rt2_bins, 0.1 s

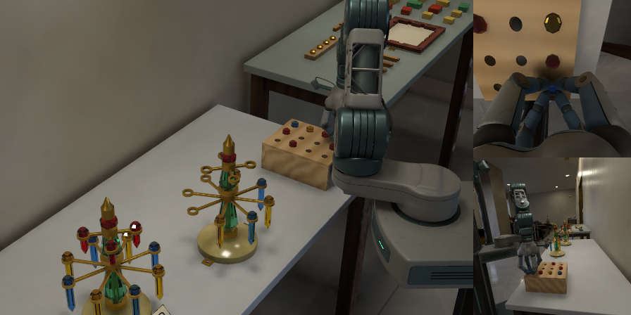R 181 -424 103, 0 0 -100, -99 -17 0, 18, tips 0 -18 157, 19 0 157, 0 19 157, -18 0 157. Base. Camera 561 1346 1142, -4 -85 -53, -100 4 2

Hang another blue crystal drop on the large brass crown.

0 128 128 130 128 128 128 251 128 128 128 128 128 128 128 128 128 127 128 129 128 128 128
